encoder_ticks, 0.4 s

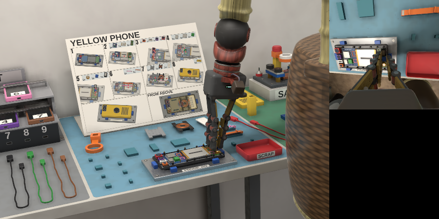R joints -9 10 80 78 56 11 -35, 435 111 848, 7 17 -98, -19 -97 -18, 10. Torso joints 410. Base. Camera -623 825 1386, 83 -45 -33, -50 -87 -7
1941,2164,2955,2941,2690,2169,1654,10,410,0,0,2048

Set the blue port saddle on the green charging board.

1941,2165,2960,2935,2692,2168,1652,8,410,0,0,2048
